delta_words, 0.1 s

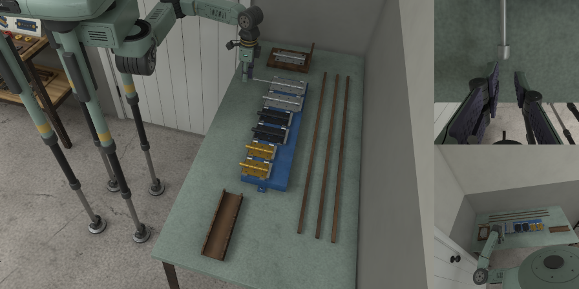R 116 823 1107, 0 100 0, -30 0 -95, 20. Base. Camera 869, 0 75 67, 100 0 0

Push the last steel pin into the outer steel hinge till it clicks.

R left 2 near 9 tipaway 0 B500500500
